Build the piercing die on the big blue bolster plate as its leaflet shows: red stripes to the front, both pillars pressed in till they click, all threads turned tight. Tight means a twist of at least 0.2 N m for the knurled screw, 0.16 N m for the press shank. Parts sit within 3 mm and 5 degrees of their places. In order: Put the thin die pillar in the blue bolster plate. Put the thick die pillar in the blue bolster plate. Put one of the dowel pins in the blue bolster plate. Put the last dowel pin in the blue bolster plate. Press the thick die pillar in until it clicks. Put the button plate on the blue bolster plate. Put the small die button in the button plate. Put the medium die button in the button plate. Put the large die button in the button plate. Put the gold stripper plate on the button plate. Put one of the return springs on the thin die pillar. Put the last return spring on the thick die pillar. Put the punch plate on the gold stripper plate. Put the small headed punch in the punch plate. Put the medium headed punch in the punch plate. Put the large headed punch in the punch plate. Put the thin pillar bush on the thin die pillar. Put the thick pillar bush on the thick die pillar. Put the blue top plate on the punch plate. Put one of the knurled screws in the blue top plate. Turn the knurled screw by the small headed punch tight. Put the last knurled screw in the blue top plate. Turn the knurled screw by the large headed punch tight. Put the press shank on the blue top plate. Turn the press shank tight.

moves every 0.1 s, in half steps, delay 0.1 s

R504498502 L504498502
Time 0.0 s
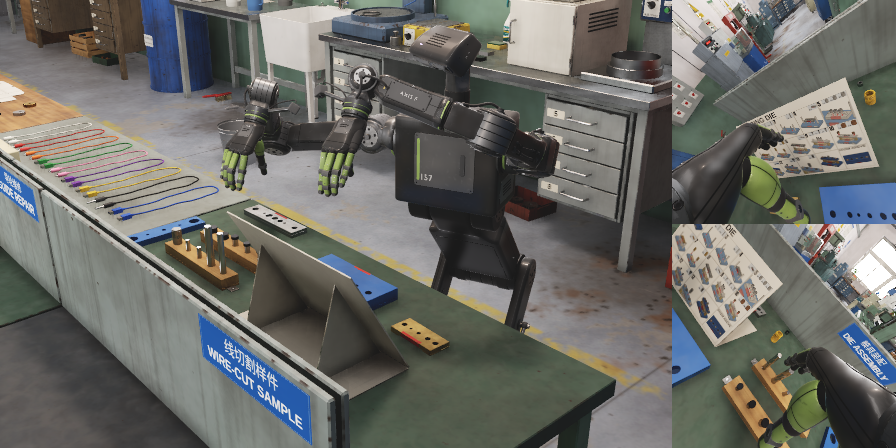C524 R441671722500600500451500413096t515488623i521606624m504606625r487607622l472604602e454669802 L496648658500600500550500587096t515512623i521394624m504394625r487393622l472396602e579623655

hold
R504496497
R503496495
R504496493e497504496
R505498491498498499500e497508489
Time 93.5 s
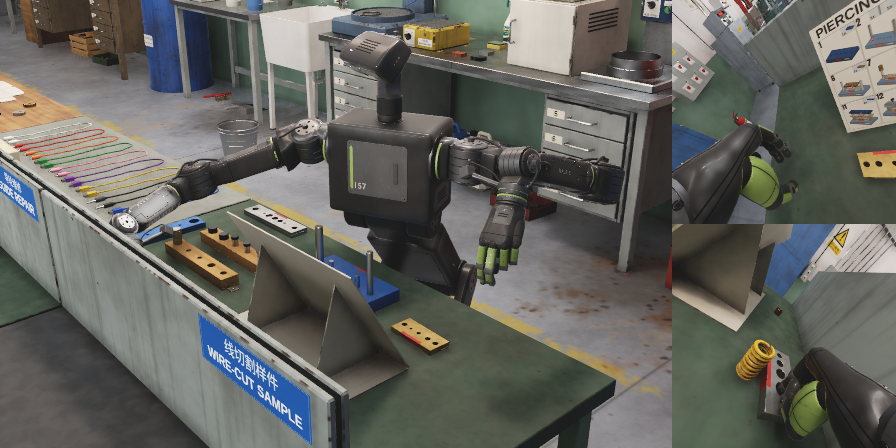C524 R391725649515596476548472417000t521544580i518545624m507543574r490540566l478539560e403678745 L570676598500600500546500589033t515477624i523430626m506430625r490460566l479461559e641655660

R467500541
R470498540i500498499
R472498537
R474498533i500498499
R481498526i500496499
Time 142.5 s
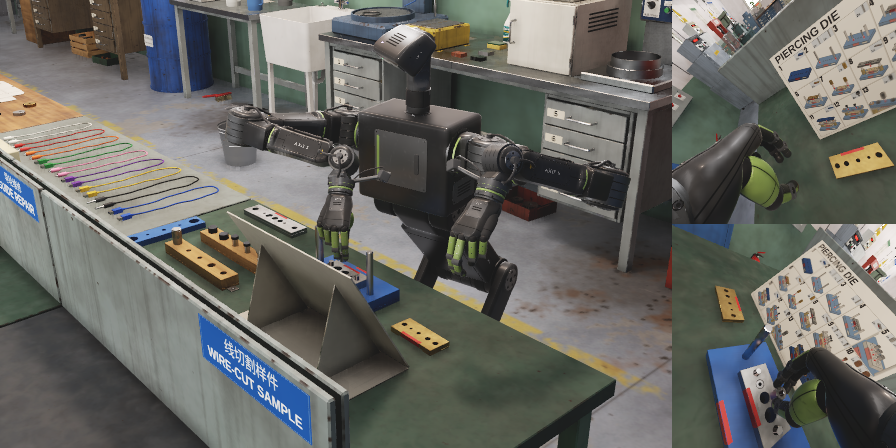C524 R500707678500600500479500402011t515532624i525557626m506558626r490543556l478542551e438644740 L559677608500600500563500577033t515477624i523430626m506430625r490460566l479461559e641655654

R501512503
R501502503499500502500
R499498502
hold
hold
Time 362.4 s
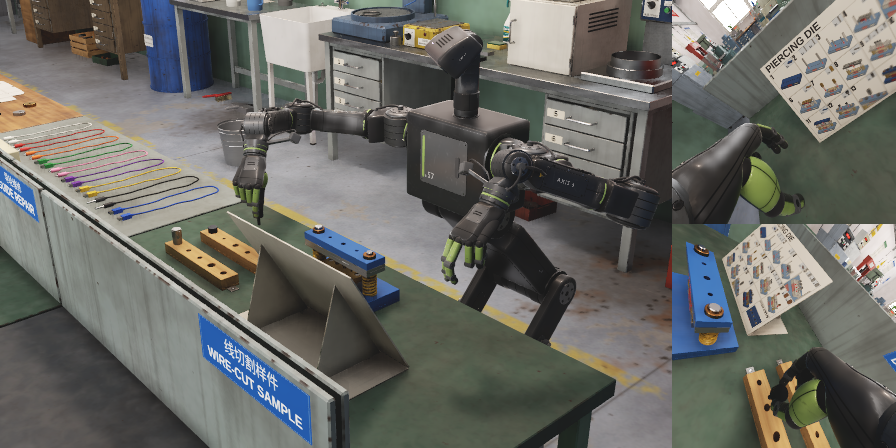C524 R447692719499600500485500401010t515529624i516565625m506545563r489542556l478542551e469659816 L559676603500600500578500563068t515495624i524412626m506411625r490460566l479461559e649655630

R582468435500482498500e483482446
R582468435500482498500
R582466435500482500500
R582466435498482500500
R582468435498482500500
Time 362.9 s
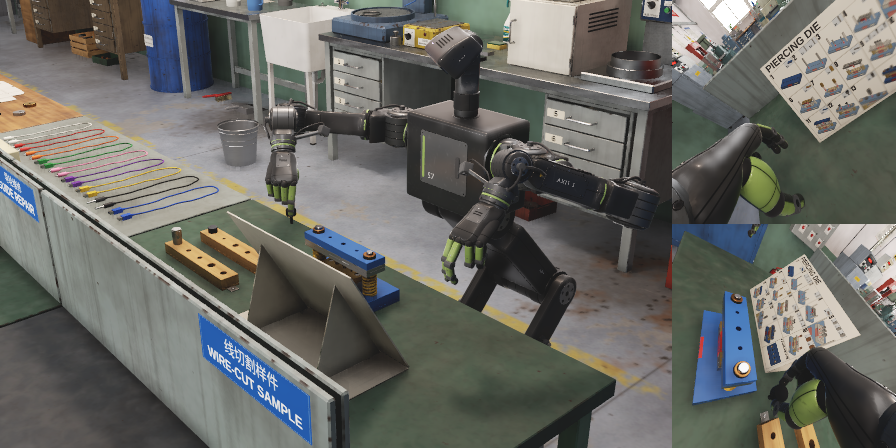C524 R470683701500600501502501400010t515529624i516565625m506545563r489542556l478542551e464655800 L559676603500600500578500563068t515495624i524412626m506411625r490460566l479461559e649656630

R580468435500482500500
R580468435500482500500e502472416
R582470435500482500500e508468414
R584480436500482500500
R584492436498482498500
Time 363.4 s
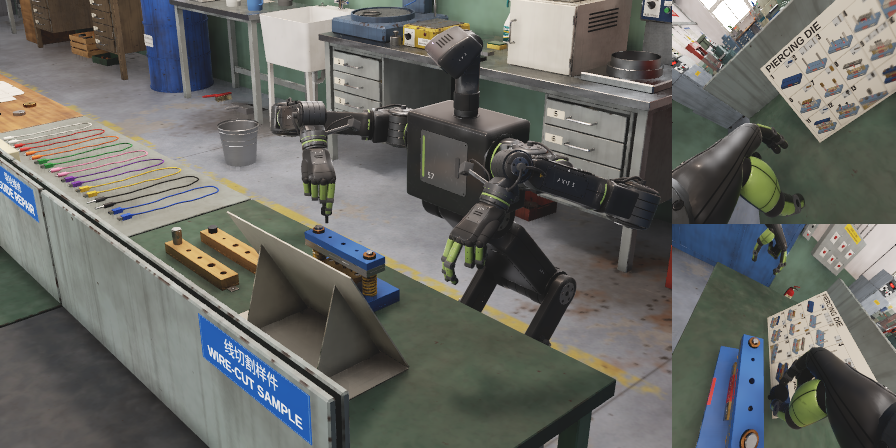C524 R495675680500600501521501402010t515529624i516565625m506545563r489542556l478542551e464647772 L559676603500600500578500563068t515495624i524412626m506411625r490460566l479461559e649655630

R572510444498484500500
R552532459498488500500
R532540477498492500500
R515534491
R506520501498498500500
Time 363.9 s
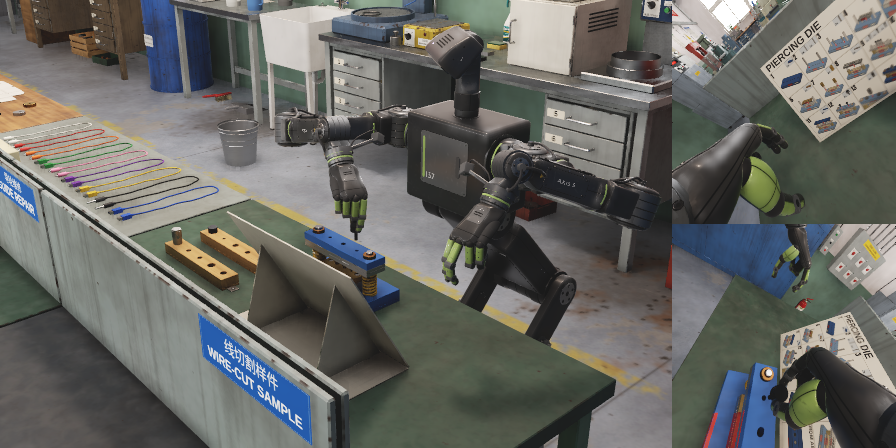C524 R508682669500600501531501405010t515530624i516565625m506545563r489542556l478542551e467650759 L559676602500600500578500563068t515495624i524412626m506411625r490460566l479461559e649655630

hold
hold
hold
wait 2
R498498504
hold
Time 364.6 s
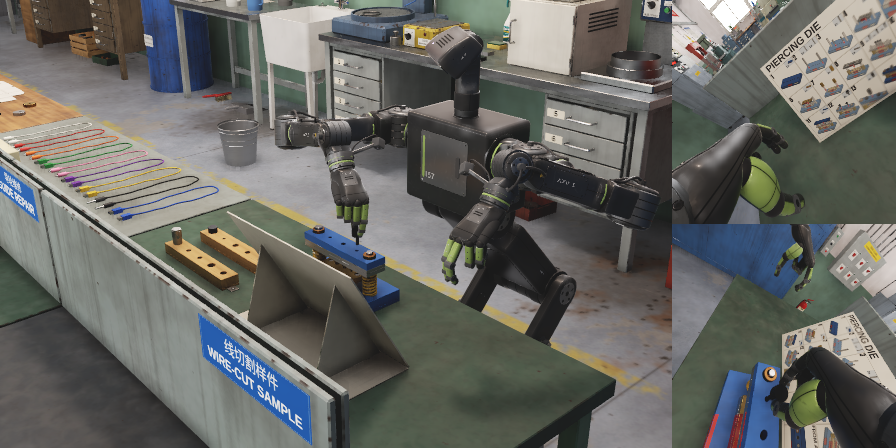C524 R508684669500600500531500405010t515530624i516565625m506545563r489542556l478542551e467651759 L559676603500600500578500563068t515495624i524412626m506411625r490460566l479461559e649655630

hold
R500496502
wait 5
R500500504
R500504504
R500506504
